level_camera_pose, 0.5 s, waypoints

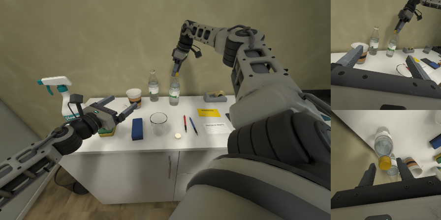R 57 228 653, -25 96 11, -39 0 -92, 52. L -169 251 382, 46 0 89, 89 1 -46, 110. Camera 445, 0 61 80, 100 0 0
R514557413475596511461500408052 L458563346546500589589501454110

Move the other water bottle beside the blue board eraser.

R514550413475596510461500408052 L458563345547500588588500453110
